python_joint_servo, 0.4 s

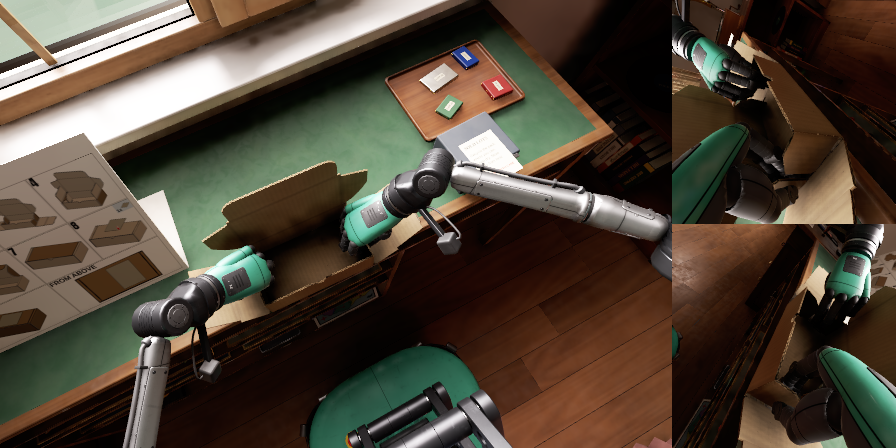R joints 39 38 -59 89 78 -55 -54, 439 -78 804, 5 0 -100, 9 100 1, 0, tips 17 45 121, 22 56 122, 8 57 120, -11 43 111, -27 56 107. L joints 21 35 -33 91 70 -55 -87, 486 131 807, 44 -4 -90, 8 100 -1, 0, tips 15 -37 124, 25 -48 125, 6 -50 125, -10 -43 56, -22 -42 51. Torso joints 326. Base. Camera 256 43 1476, 34 -12 -93, -45 -89 -5
right.servo_j([0.682, 0.669, -1.028, 1.556, 1.369, -0.964, -0.946])
right.gripper.move(0.000)
right.move_thumb(0.017, 0.045, 0.121)
right.move_index(0.022, 0.056, 0.122)
right.move_middle(0.008, 0.057, 0.120)
right.move_ring(-0.011, 0.043, 0.111)
right.move_little(-0.027, 0.056, 0.107)
left.servo_j([0.361, 0.606, -0.574, 1.585, 1.218, -0.963, -1.514])
left.gripper.move(0.000)
left.move_thumb(0.015, -0.037, 0.124)
left.move_index(0.025, -0.048, 0.125)
left.move_middle(0.006, -0.050, 0.125)
left.move_ring(-0.010, -0.043, 0.056)
left.move_little(-0.022, -0.042, 0.051)
torso.move(0.326)
base.move(0.000, 0.000, 0.000)

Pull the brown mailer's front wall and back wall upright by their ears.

right.servo_j([0.650, 0.737, -1.037, 1.709, 1.244, -0.908, -0.835])
right.move_thumb(0.022, 0.076, 0.101)
right.move_index(0.020, 0.042, 0.115)
right.move_middle(0.005, 0.042, 0.111)
right.move_ring(-0.011, 0.043, 0.112)
right.move_little(-0.027, 0.057, 0.107)
left.servo_j([0.362, 0.603, -0.576, 1.579, 1.219, -0.965, -1.517])
left.move_thumb(0.018, -0.058, 0.116)
left.move_index(0.019, -0.035, 0.118)
left.move_middle(0.005, -0.044, 0.122)
left.move_ring(-0.011, -0.043, 0.056)
left.move_little(-0.021, -0.041, 0.051)
